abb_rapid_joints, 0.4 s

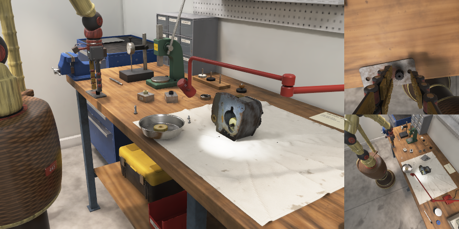R joints -75 2 43 98 0 37 35, 151 468 47, 0 -1 -100, 65 -76 0, 34. Torso joints 250. Camera 811 -800 464, -23 90 -37, 97 25 0
MoveAbsJ [-75.4,2.2,43.1,97.7,0.0,37.1,35.1], vmax, fine, tool0;
g_MoveTo 34.1;
Set_torso [249.8];

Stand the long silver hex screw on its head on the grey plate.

MoveAbsJ [-66.9,-5.4,43.6,104.1,-3.6,33.3,24.8], vmax, fine, tool0;
g_MoveTo 31.1;
